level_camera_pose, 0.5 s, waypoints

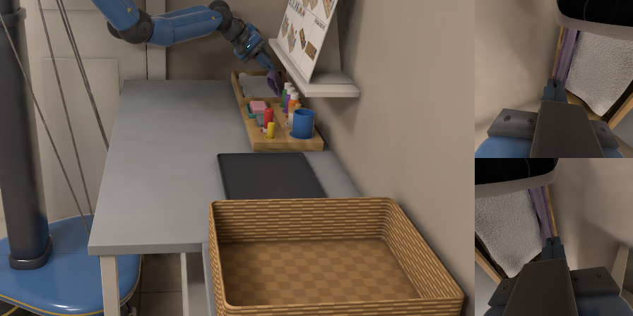R 128 507 1805, 73 68 7, 67 -74 6, 4. L 117 507 1940, 74 67 7, -67 74 -6, 4. Base. Camera 624, 2 42 91, 100 -4 0
R532627701573568507567426506004 L529627735574567507433574494004 B500500500

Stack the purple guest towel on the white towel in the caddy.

R524635700560580505580440508001 L521635734560580506421560493001
